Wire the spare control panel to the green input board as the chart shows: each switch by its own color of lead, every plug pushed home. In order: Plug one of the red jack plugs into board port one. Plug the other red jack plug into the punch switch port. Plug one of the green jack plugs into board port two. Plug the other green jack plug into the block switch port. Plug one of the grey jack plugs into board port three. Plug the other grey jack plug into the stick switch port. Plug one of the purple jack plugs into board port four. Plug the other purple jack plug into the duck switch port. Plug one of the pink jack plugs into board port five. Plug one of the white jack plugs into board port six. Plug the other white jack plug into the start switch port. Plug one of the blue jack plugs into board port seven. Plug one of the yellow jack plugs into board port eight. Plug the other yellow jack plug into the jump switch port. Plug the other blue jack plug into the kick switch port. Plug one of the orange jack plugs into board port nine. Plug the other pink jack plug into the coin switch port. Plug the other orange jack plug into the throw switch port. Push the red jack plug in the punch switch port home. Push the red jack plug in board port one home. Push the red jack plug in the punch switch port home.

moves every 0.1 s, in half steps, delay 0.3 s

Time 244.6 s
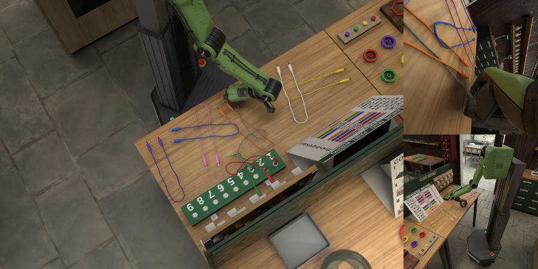C569 R507919458484582555402495481001t518534606i521556608m506544572r490540564e486839467

hold
Rt501507496m500500497r500501497
hold
R502502500498502498500m500500497r500501497
R506508506483508489500
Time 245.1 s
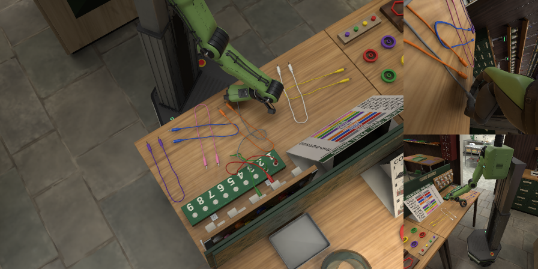C569 R507919458483581557402493480001t518534606i520556608m506544568r490540560e489837465

R509516511473516482500m500501498r500501498
R505518510479512485500t501508496i501490494m500501498
R502518504490506495500t501507496i501491494r500501499
R502512500486512499500i500491494
R502510500478522497500t501508496i499491495
